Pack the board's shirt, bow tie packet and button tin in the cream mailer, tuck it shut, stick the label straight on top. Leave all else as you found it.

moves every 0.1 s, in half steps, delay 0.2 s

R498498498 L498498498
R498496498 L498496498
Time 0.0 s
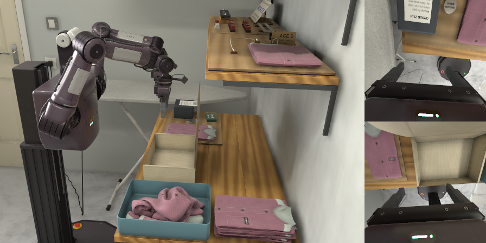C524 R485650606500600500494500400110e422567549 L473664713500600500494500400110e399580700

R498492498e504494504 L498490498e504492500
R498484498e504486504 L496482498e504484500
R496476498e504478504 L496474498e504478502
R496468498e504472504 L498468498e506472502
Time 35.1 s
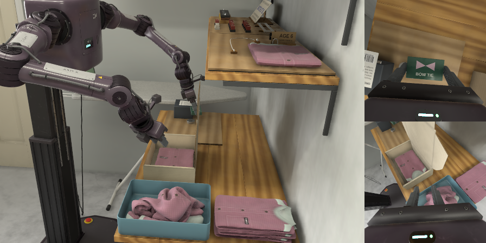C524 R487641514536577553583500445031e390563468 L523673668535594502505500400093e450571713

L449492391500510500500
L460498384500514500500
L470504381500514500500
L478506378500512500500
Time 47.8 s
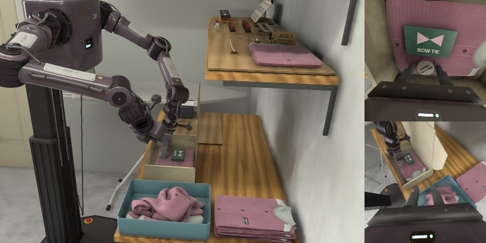C524 R487641513536577553583500445031e390562468 L485696591483599502492501400059e476588650

R500508504504496502500 L498482502
R503520508506492503500 L498460502498500500497
R505536511509486507500 L500434504
R510548513513478509500 L501412508498504498500
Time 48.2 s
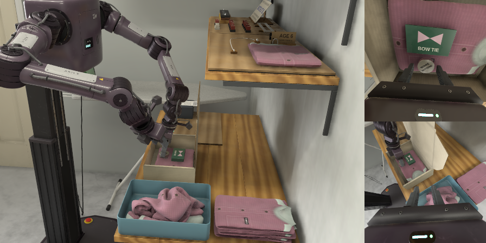C524 R487642513534576556584501446031e391563468 L485693592483599502492500400059e476588651

R516550512515476508500 L509410523493514493495
R516546512513476509500 L517420540484524488488
R518536512513478507500 L525434560476538483500
R523524511512478503500 L531442573469548475494
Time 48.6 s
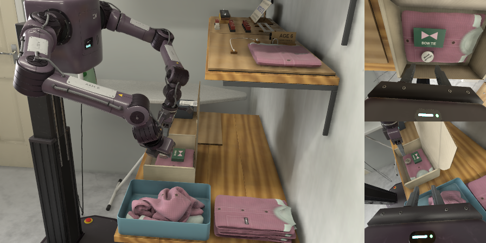C524 R490653515519571568591512461031e404569471 L487675594487599498484496401045e479580660

R527512507510480499500 L531446579467550472500e454450638
R535500504508484497500 L529448579467552472494
R544486499505486493500 L531448577467552472500
R552472498503486488500 L533448575467552472500
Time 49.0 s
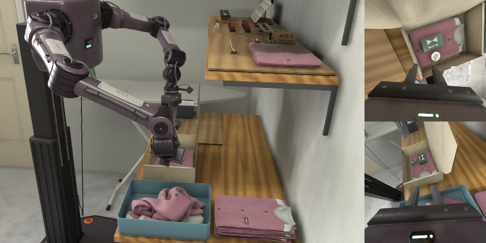C524 R496658517507565576596516478031e423573480 L494662610502597477449481416032e473570689

R556458500502488484500 L538450570467554472500
R557450503502490484500 L545456559467554472500
R549458508500494484500 L556464546467552472500
R538472516498496486500 L565470537467552472500
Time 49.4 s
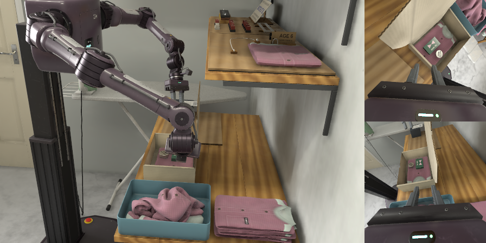C524 R510649517505562579599506489031e442569495 L503650627507585448414479454032e451561714

R520490516 L568472528467552472500
R508498513502500498500 L563476521469550473500
R499502506502500498500 L553488506475540477500
L543500489482528484500
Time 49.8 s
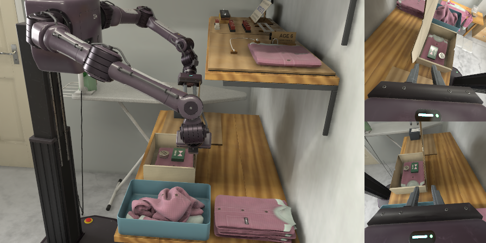C524 R516646520507562578600500491031e444567497 L516645634500570429401490490032e451561714

R492498499500500500500 L526510481489514491500
L512512479496504496500
L500508486
hold
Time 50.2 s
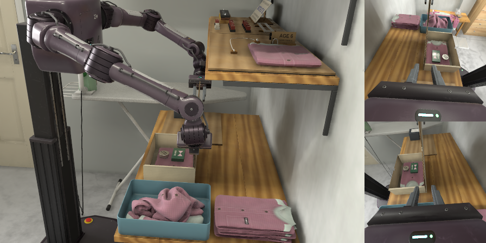C524 R516647520507561579600499492031e444568497 L525646632494562421400500508032e461564706

hold
hold
hold
hold
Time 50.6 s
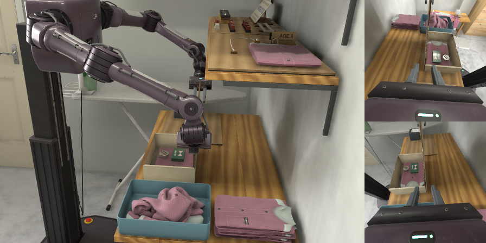C524 R516646520507561579600499492031e444568497 L525647631494561421400501508032e461565705

L498498496
R492498501
L496498496
hold
hold
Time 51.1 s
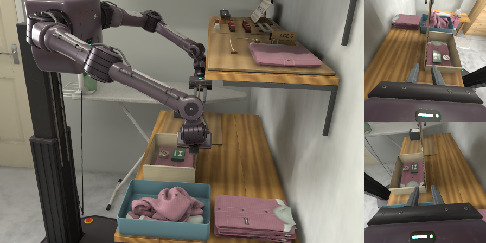C524 R516646520507561579600499492031e444568497 L526647631494562421400501508032e462565705

hold
R495500507 L498502496
R496506515 L497506490
R497514523 L494512483
R498518530 L493518477e516506482
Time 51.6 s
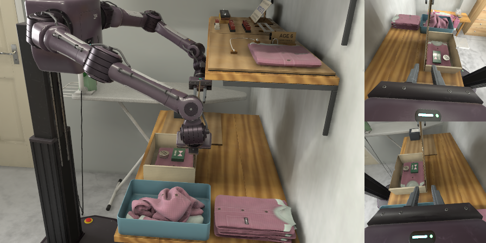C524 R516647521507561579600499491031e444568497 L526647630494562421400501508032e462565705

R498520534 L493522473
R498520532 L495520474
R495516525 L494516481
R496508517 L496508486
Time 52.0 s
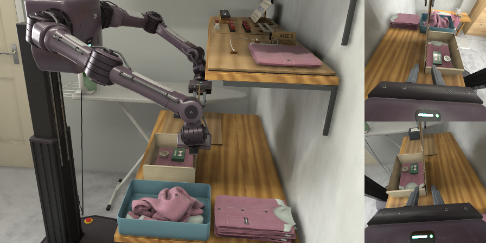C524 R517651526507561579600499491031e444570498 L525651625494561421400501508032e463566703

hold
R494500503
R494498501500500500468 L498498500500500500468
hold
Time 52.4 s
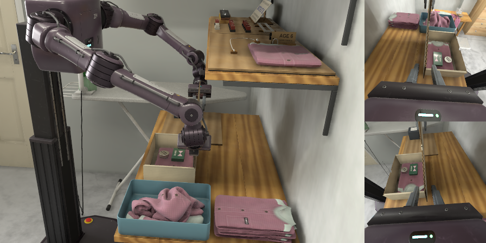C524 R517653530507561579600499492031e444572499 L525654622494562421400501508032e464568701

hold
hold
hold
hold
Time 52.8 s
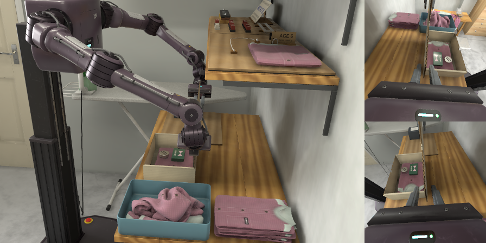C524 R517654530507561579600499492028e444572500 L525654622494561421400500508005e465568701

hold
hold
hold
hold
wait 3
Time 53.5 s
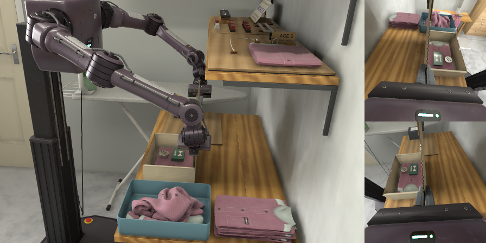C524 R517654530507561579600499492002e444572499 L525654622494561421400501508002e464568701

hold
R488498503500508500500 L494496499500492500500
R485500506500518500500 L490496499500482500500
R477500507502528500500 L482498498500472500500
R475500509502538500500 L477498497500462500500
R475500511502546500500 L477498493500454500500
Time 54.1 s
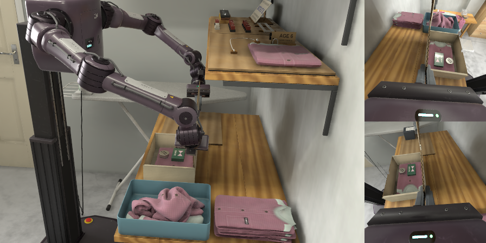C524 R515653530517562577598499479002e433577489 L523654623504562421400501496002e459569706

R477500513502550502500e394534458 L477498491500448500500
R480500514502554502500e406524469 L479498488498446500500
R480500516502554500500e417516477 L480500486498446500500
R480500518502554498500 L480498484498446500500
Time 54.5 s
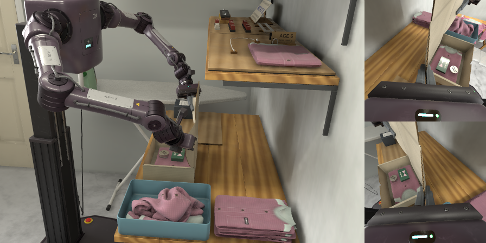C524 R511653532544562565583499444002e408584478 L518654622533562429409501458002e448569715

R482500522502554498500 L480498484498446498500
R485500524504554498500 L482500482498448498500e509524487
R485502524504552496500 L482500480498448496500e518536478
R487502526504552496500 L484502480498448496500e522550467
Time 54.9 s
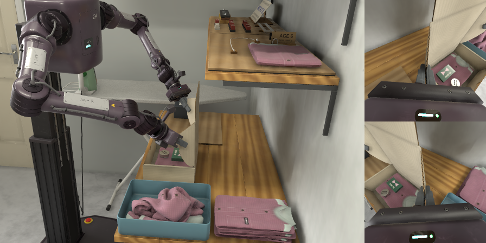C524 R507653536568561541552498415002e395587476 L514654618560561448434502425002e446572715

R487504526504552496500 L483502478498448496500e527564455
R487504524503544494500 L486502482495456495500
R488506518503532494500 L486504485495468495500
R490504515503524492500 L489504489497476492500
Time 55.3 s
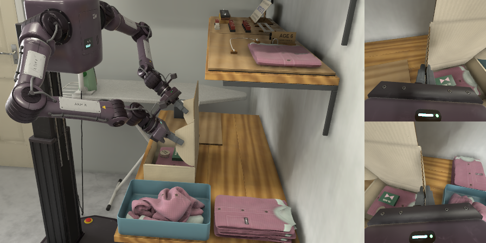C524 R505653540580558515519498402002e392593479 L512654615576558472464502407002e449581709

R489504513503522492500 L489504489497476492500
R487508514503520488500 L485506492497480490500
R483510510502516484500 L481510492496486484500
R481512508502512480500 L479510494496488480500
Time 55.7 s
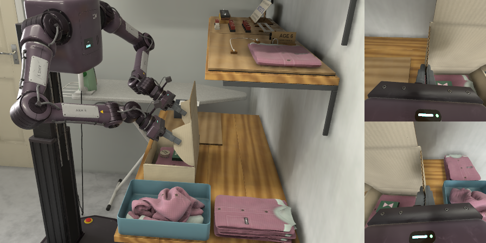C524 R503654542584554499500499400002e392601485 L509655613583553487484501401002e453593698

R481512508502510480500 L479508492496490480500e461566456
R481514508501508478500 L479512494495492478500e421574477
R479516507499504476500 L476516501497496476500e412564486
R477518507499500474500 L476516503499500474500e422548487
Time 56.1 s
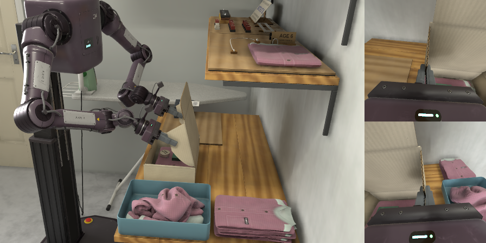C524 R500657544591541491490500400002e390608491 L506657611591541493493499400002e451605686

R478520505499500474500 L478518503499500472500e429540482
R476528503498500468500 L478524503498500466500e426540470
R472536501495498458500 L474532503497502458500e416542455
R472534503493498460500 L472532503497502460500e424536448
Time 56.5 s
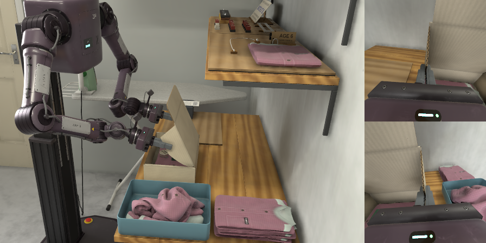C524 R495661544597521490489501401002e388613497 L501662612598521494494499400002e434617683

R478524503497498472500 L476524503499502472500e446524454
R488514501498498486500 L488512501500502486500e470512471
R494506503499500494500 L496504500
R498502502
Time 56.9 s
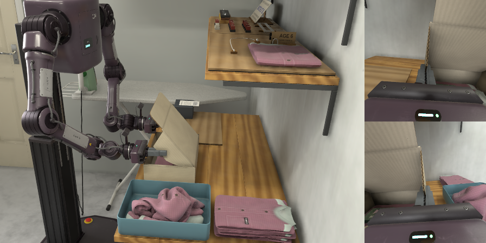C524 R490668544600495492492500400002e388620509 L496668613600495491491500400002e417624672

R498500502
hold
hold
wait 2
L498498502
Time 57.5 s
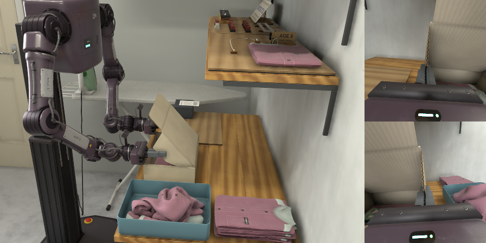C524 R490668544599495491491500400002e388620510 L496668613599495491491500400002e417624672

hold
hold
R498498500500500498514
hold
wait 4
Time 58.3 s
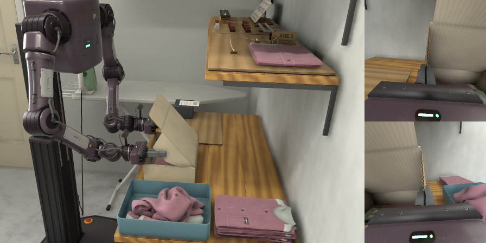C524 R490668545600495491491500400006e388620510 L496668613599495491491500400002e417624673

hold
R492498501500500500500
R480498502e480500498
R462496504e462500498
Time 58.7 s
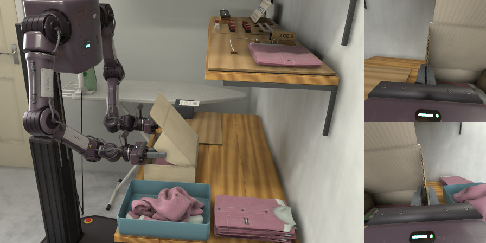C524 R490668545599494491491500400016e388620510 L496668613599496491491500400002e417624673

R444494504498498502500e447494494
R442488501491494507500e448480470
R449482494484486514500
R464478484474478523500
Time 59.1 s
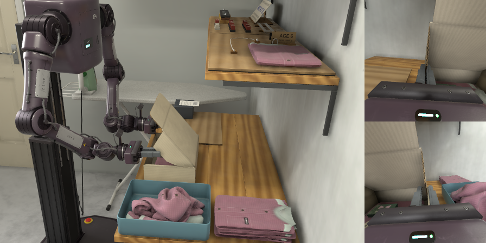C524 R483667545600496492492500400016e380620509 L496668613599496491491500400002e417624673

R475474477465472532500
R481470474460468537500
R483468476458468537500
R491468477458468539500
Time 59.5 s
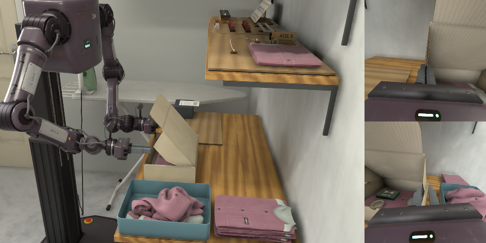C524 R474663542599513506509481402016e375606491 L496668613600496491491500400002e417624673

R504468479460466539500
R512472481465470532500 L498498502
R512480484473478525500
R513484490478482521500
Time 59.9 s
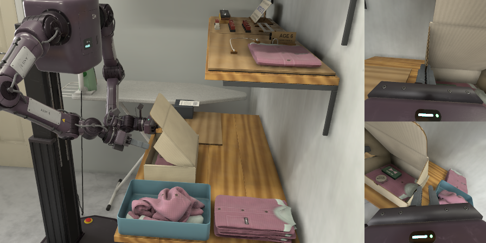C524 R473656536587545521541459418016e376581473 L496668613600496491491500400002e417624673

R513484490480484518500
R513486488478484519500
R511486491478484521503
R511484491480484520500
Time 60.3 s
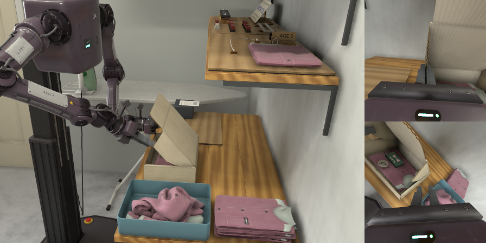C524 R476652533575563522559453434016e377571470 L496668613600496491491500400002e417624673

R511484489480484520519
R513482490480484520500
R516478496480484520533
R516474500478484521500
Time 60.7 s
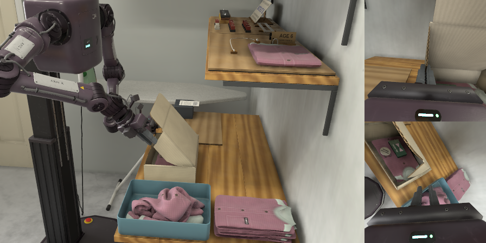C524 R480649530560578519575454452027e384571469 L496668613600496491491500400002e417624673

R516474500478484519515
R519470506480484518500
R519466512480484518510
R522460518480484518500e602502528
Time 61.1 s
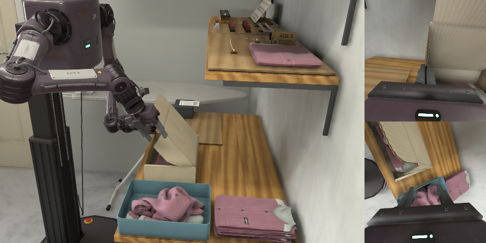C524 R484643529546588512586459468063e398576472 L496668613600496491491500400002e417624673

R525460521480486518500e608480532
R522460532484488516500e607454534
R517462546485490514500e603424534
R514464555487490512500e595408541
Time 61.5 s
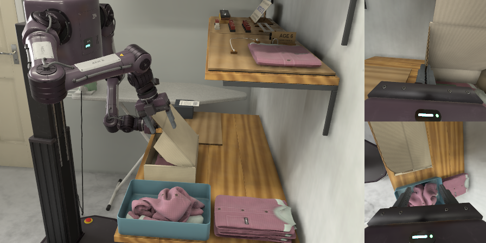C524 R489636532535594505592466482073e414575476 L496668613600496491491500400002e417624673

R509466574491492509500e589410554
R500470603e586416568
R497478617498500500500e580420583
R496484619e572420596
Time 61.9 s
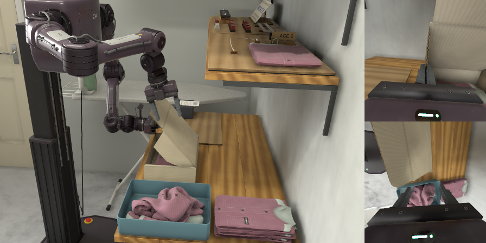C524 R493628547526597498596474492073e439553489 L496668613600496491491500400002e417624673

R497494611e555424596
R499504597e543444596
R502508572e531476573
R502508548e519498544
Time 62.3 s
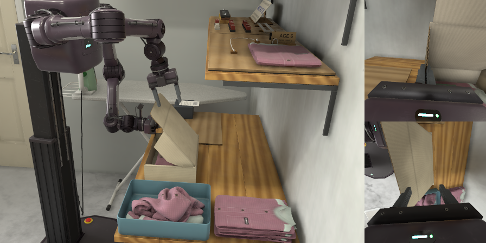C524 R492625570526597497596474492073e450539505 L496668613600496491491500400002e417624673

R499506524e511506525
hold
hold
R496498498
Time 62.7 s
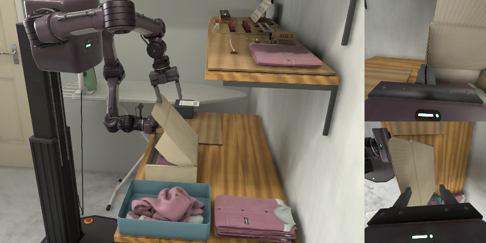C524 R493627581526597497596474492073e455536517 L496668613600496491491500400002e417624673

hold
hold
hold
R500500498
R502500498
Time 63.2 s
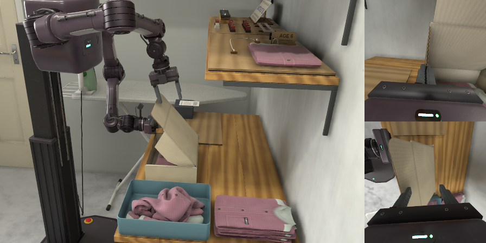C524 R493627582526597498596474492073e455537517 L496668613600496491491500400002e417624673

hold
hold
hold
R492506499
R488514499500498500500
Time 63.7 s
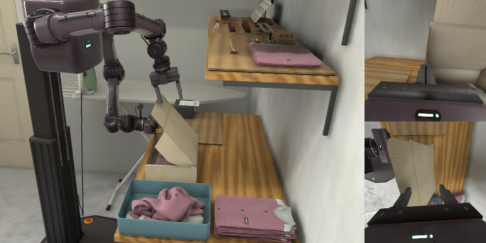C524 R494627581526597498596474492073e455537517 L496668613600496491491500400002e417624673

R482526500
R476538503
R476550501
R482556500
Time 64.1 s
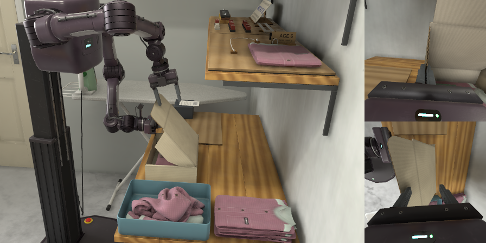C524 R491632581526597498596474493073e455540517 L496669613600496491491501400002e417624673

R496560500
R508558499500500498495e508528513
R520552498
R528546497500500496484
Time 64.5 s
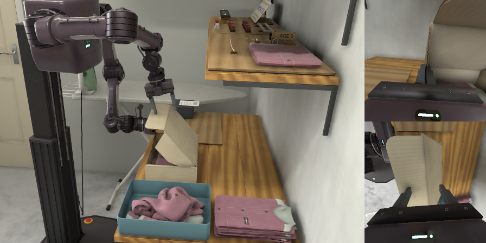C524 R488641582525597498597475493074e456545518 L496669613600496492492501400002e417624673

R528536497
R526524497502502496483
R516516498
R508508499500500498496
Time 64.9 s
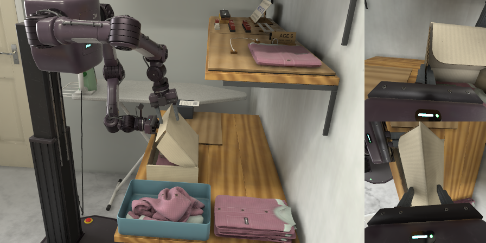C524 R493651581525597498597475494058e457550520 L497668613600496492492501400002e417624673

R502504500500500498500
R498504498
hold
R498502498 L494498499498502498512
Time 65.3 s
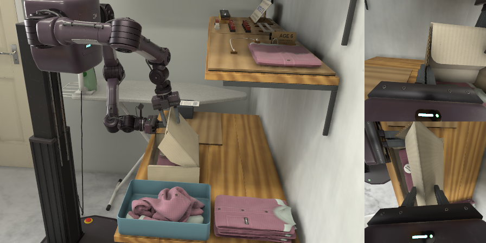C524 R495653581525597498597475493046e458551521 L497668613600496492492501400002e417624673

hold
hold
hold
hold
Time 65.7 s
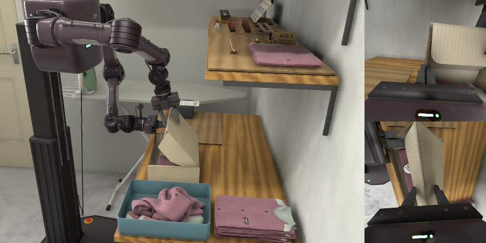C524 R494654581526597498596474493046e458551520 L497668613600496492492501400002e417624672

hold
L496500500
L482500502
L462502504500500500503e468502504
